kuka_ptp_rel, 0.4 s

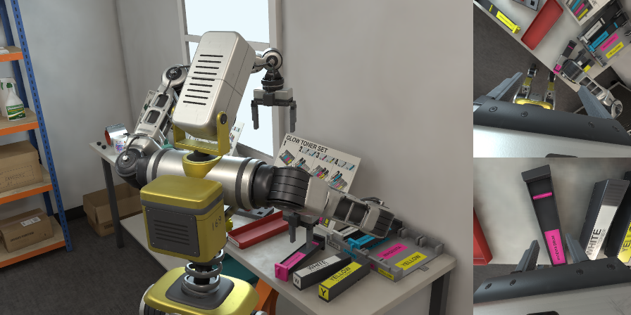R joints 50 38 -70 108 -121 93 -100, 384 -139 83, 0 0 -100, -27 -96 0, 53. L joints 130 1 -99 69 -50 98 -112, 399 -51 471, 0 0 -100, 0 -100 0, 110. Torso joints 464. Base. Camera -873 -555 901, 83 42 -36, 43 -90 -6

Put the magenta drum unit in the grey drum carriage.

R: PTP_REL {A1 -3.10, A2 -0.91, A3 -2.60, A4 -4.81, A5 -3.74, A6 -5.60, A7 -2.00}
L: PTP_REL {A1 0.02, A2 0.02, A3 0.01, A4 0.07, A5 0.00, A6 -0.02, A7 0.04}
